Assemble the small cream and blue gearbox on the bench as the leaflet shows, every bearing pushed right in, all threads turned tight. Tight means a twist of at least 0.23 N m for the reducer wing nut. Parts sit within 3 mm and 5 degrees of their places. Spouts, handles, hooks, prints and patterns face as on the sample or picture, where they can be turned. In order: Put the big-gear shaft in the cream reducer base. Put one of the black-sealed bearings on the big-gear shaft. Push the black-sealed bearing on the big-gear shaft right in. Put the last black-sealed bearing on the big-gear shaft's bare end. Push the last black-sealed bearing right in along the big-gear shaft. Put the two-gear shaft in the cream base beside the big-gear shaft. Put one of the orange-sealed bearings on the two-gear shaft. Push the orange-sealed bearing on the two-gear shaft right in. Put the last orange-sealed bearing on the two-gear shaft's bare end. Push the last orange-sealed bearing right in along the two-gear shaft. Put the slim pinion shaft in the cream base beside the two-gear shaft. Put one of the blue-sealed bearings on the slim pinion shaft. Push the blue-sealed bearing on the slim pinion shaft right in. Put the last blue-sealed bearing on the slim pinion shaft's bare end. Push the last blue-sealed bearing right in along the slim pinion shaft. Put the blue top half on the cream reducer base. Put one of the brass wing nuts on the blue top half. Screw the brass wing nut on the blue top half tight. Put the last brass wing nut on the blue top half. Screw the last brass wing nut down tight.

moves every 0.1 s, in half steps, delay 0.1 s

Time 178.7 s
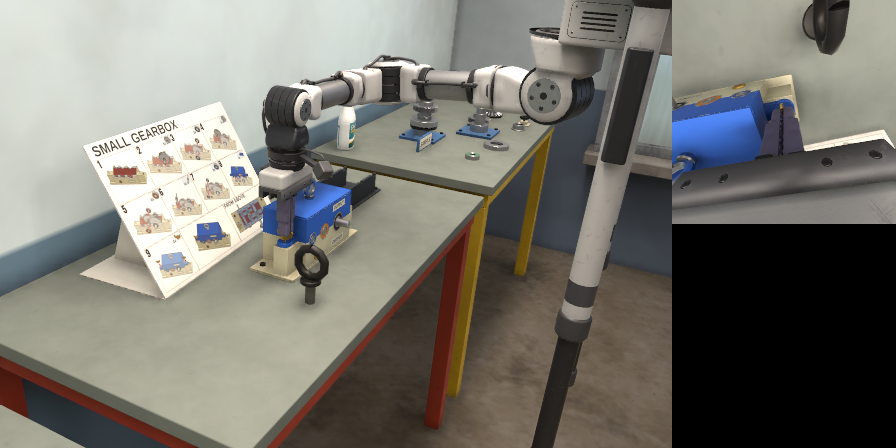C523 R481622514501600501454501411002e528564592

hold
R497502495498500502528
R495500493
hold
hold
hold
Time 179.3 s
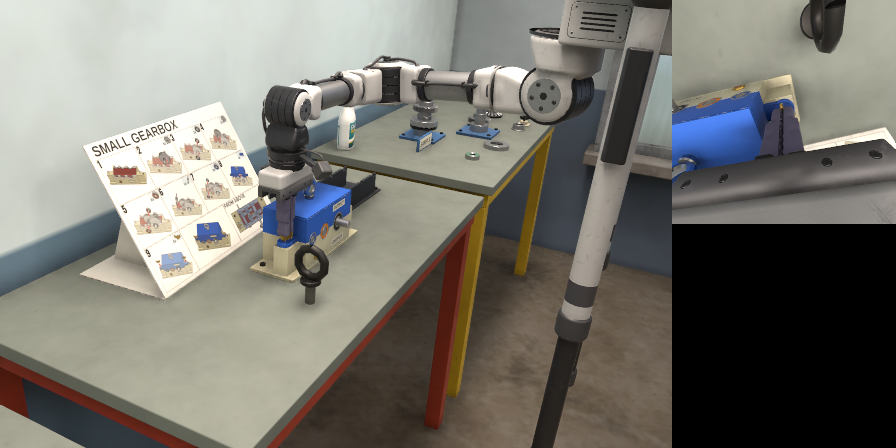C523 R481622514501600500453501412005e528564591

hold
R500498500
R502498498
R513500486
R522500471
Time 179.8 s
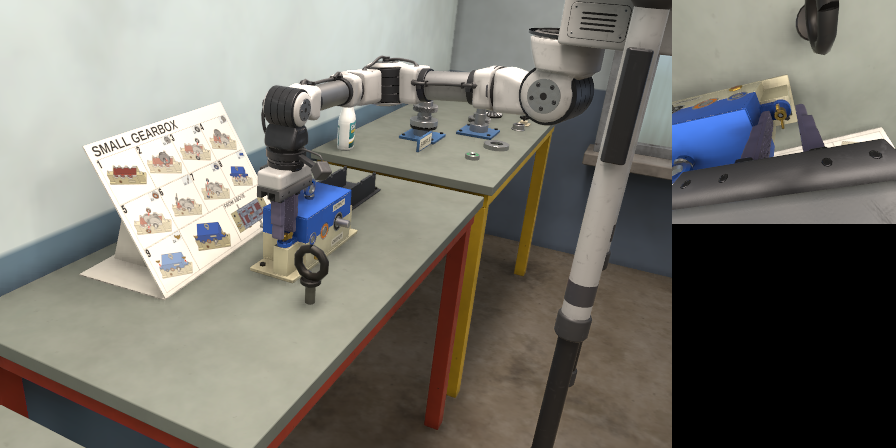C523 R481622513500600500453500412030e528564591

R511500463
R490500466
R469500480e482496474
R458500498e487494481
R458500517e497494495
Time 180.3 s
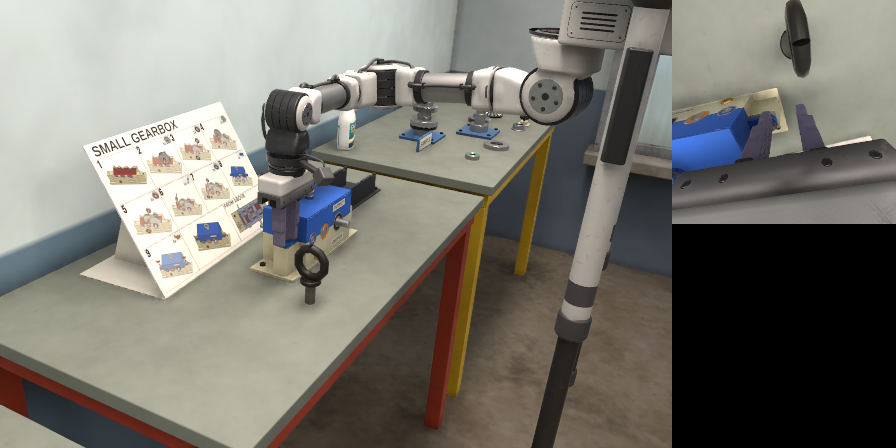C523 R479622506500600500453500412030e524564585

R466500530e504492509
R485500538e512498521
R508500536e519504528
R528500524e519500528
R544502506
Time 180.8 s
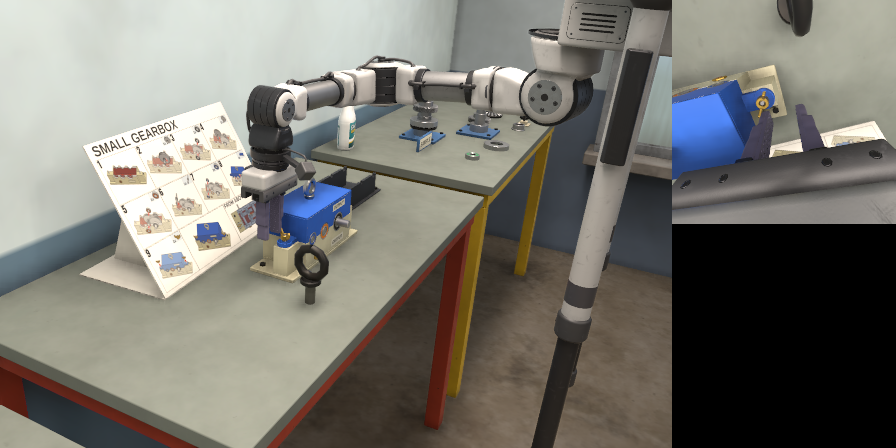C523 R475622513500600499453500412030e527563590

R544502484
R536502468
R515500462
R492500466
R472500476
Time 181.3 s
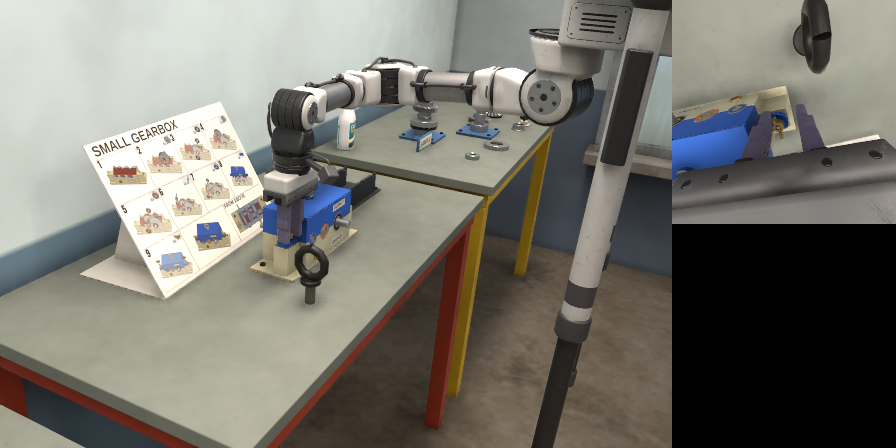C523 R483622508500600500454500411030e526565588

R459500492
R457500514e495494493
R464500530e503490507
R483500538
R506500536
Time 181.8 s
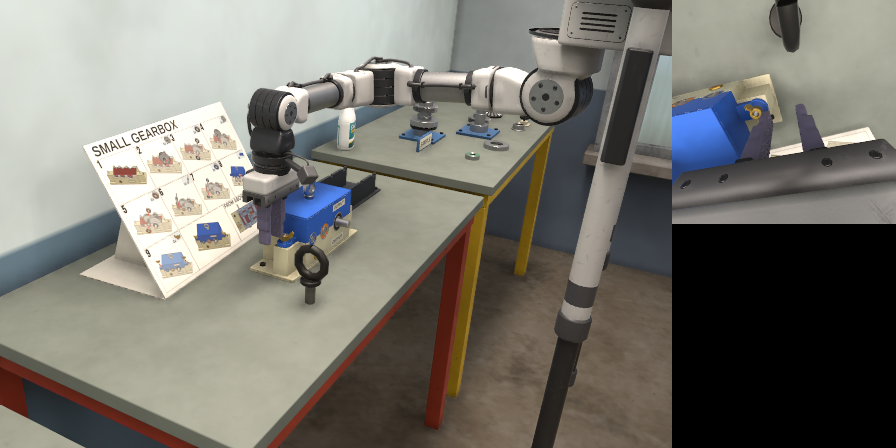C523 R474622510500600500453500411030e525564587

R526500523
R539502507
R543502488
R538500470
R519500463
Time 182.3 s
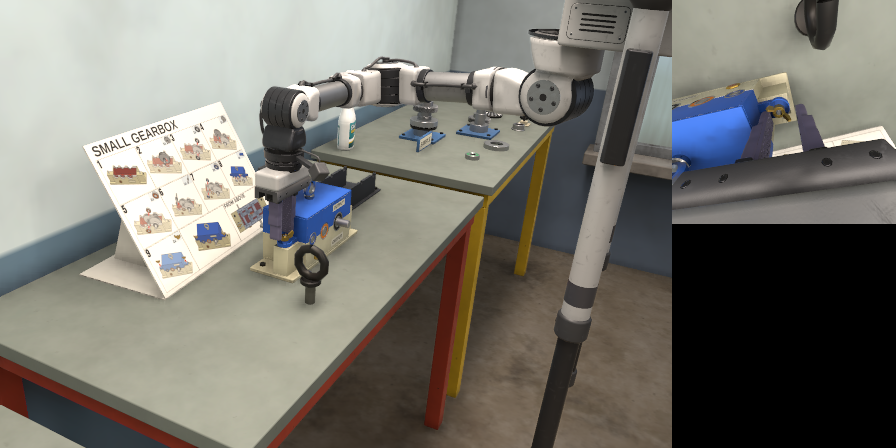C523 R482622512500600500453500411030e528565591

R496500465e481496472
R476500475e481492472
R461500491e486494479
R457500510e494498491
R460500527e502500502
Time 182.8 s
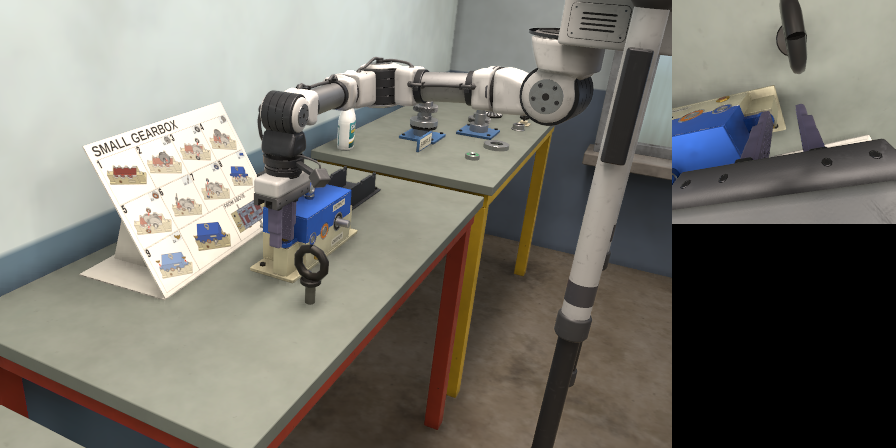C523 R478622506501600500454500411030e524564585

R479500537e509496516
R501500537
R524500527
R539502511
R545502490
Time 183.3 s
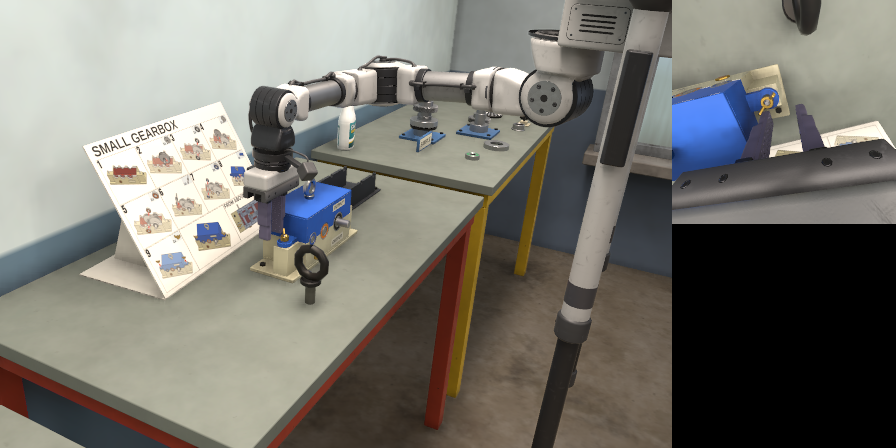C523 R477622514500600500453500411030e528564591

R540502473
R523500464
R501500464
R478500474
R462500487
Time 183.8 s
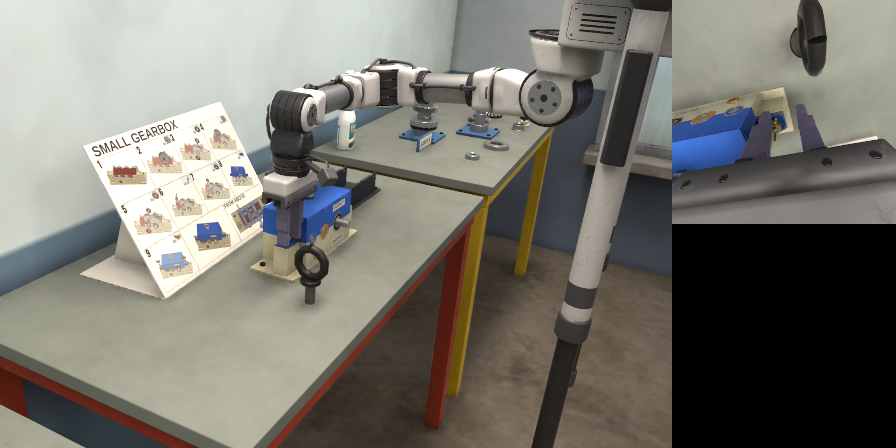C523 R483623507500600500454500411030e525565587

R458500507e492492488
R463500524e502492502
R478500520e503498505
R492500509e502500502
Re500500500
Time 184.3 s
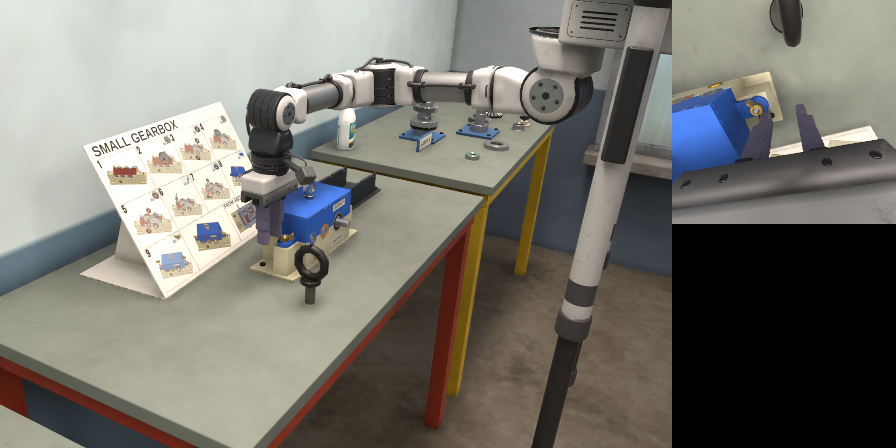C523 R474623509501600500454500411030e524564585

hold
R500500500500500500480
R499492496
R501484494500498500500
R511482504500492500500
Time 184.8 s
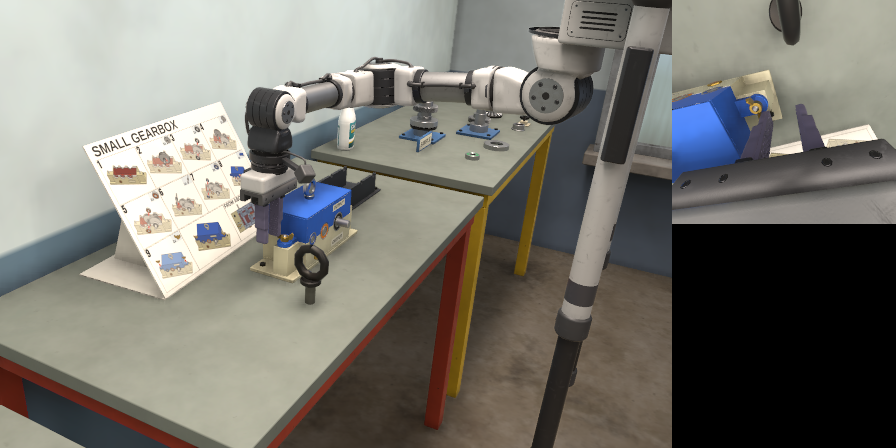C523 R474621509500600500454500411030e524564585

R525484517500488500500
R531496528500484500500
R531510530500482500500e524500535
R519520520500488498500
R507518507
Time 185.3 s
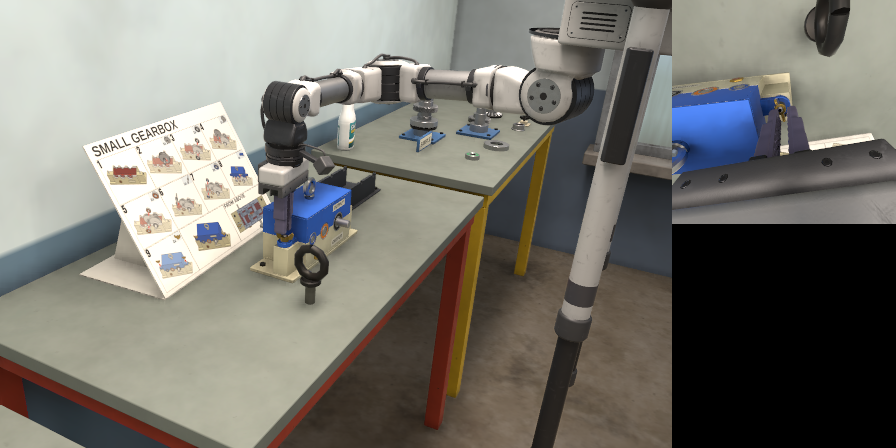C523 R481621514500600500466500406010e529563592

R500512500
hold
hold
hold
R500500500500538500500
R500500500500576500500e502508500
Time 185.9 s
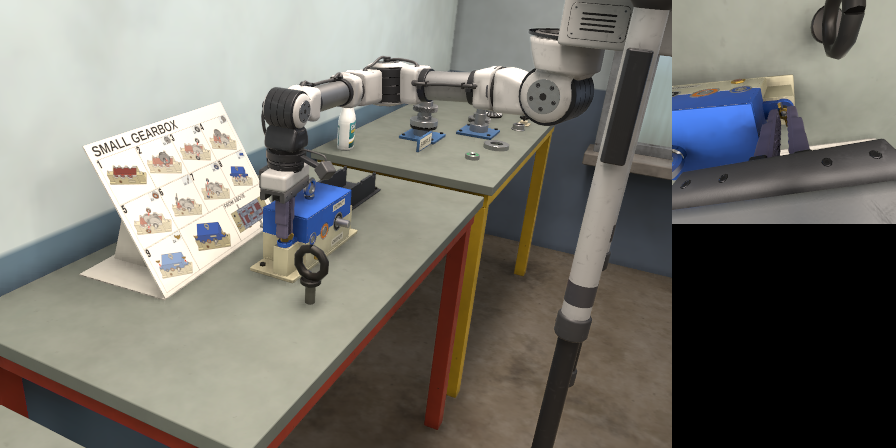C523 R481623514501600500463500407010e529565592

R500500500500580500500
R500500500500566500500
R500500500500560500500e500504500
R500500500500560500500
R500500500500560500500
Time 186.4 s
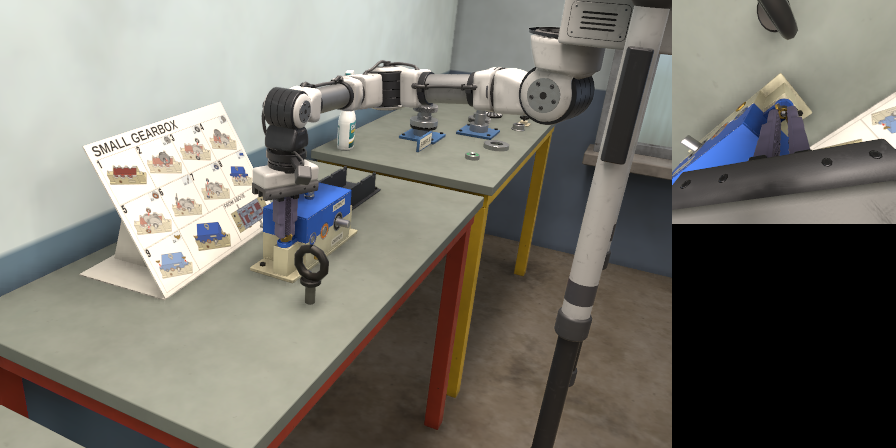C523 R481623514501600500413500450011e529567592

R500500500500562500500e500508498
R500500500500562500500
R500500500500558500500
R500500500500492500500
hold
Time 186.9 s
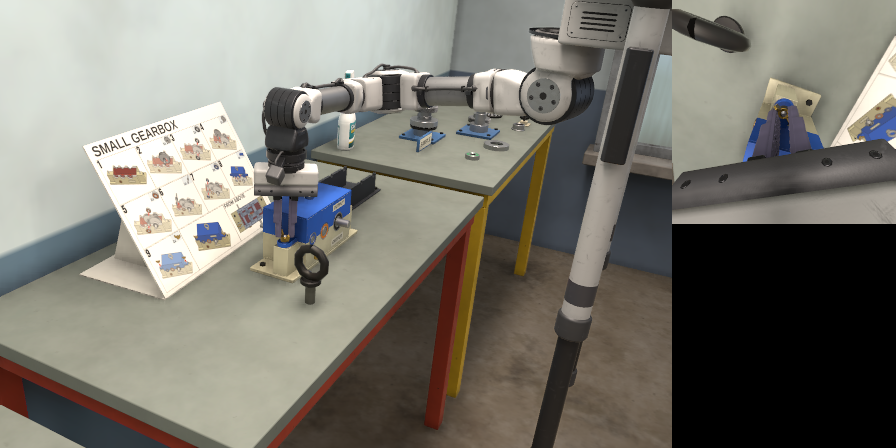C523 R481623514501600500400501496012e529569591

hold
hold
hold
R500490500500502500506e498490500
R500478500e498482502
R500460500e496478499
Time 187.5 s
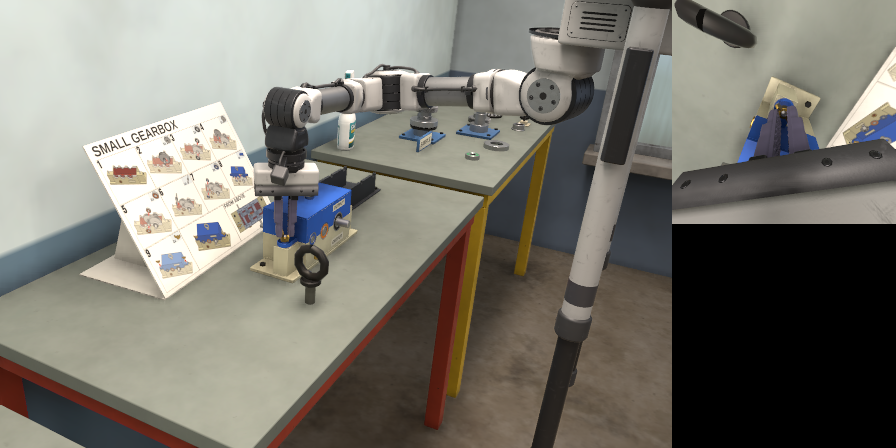C523 R481621515501600500401501484010e529567592

R502450498e496476499
R500458498e496478499
R500474500
R500486502
hold
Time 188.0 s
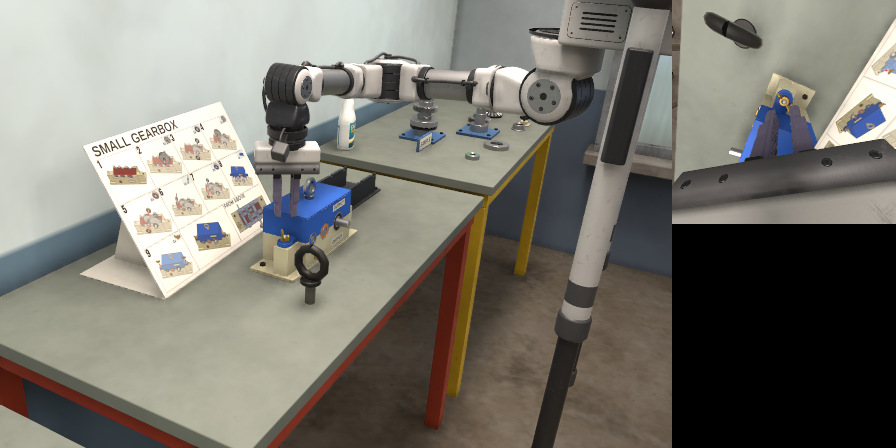C523 R481612515500600500401501484016e528562592

hold
hold
R500488500500498500540
R505470497500498500540
R523448488500500500540
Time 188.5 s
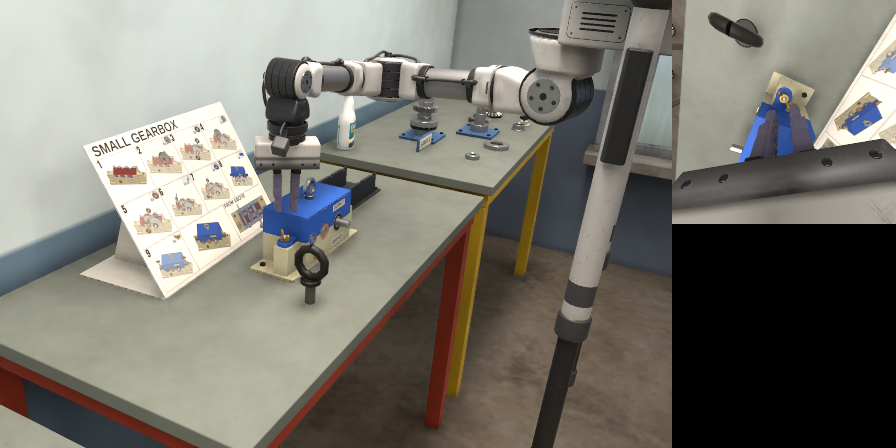C523 R482607514501600500401501484017e528561591

R543432477500500500540e496446499
R557428468500500500540e498424498
R561436467500500500540e502422498
R549456475500500500540e505432497
R532474483500500500538e503458496
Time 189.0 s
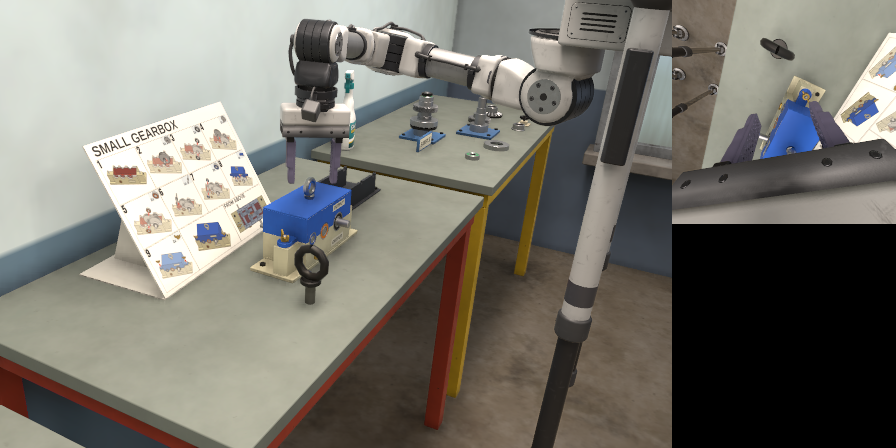C523 R494592507500600500401500484076e528544591

R514490492e500488498
R502496498e500500500
R500500500
hold
hold
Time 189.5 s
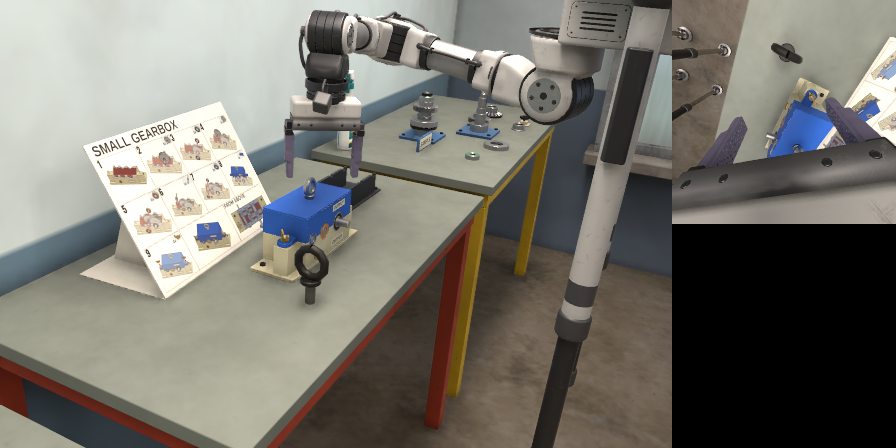C523 R496590506500600500401500484100e528542591

hold
hold
hold
hold
hold
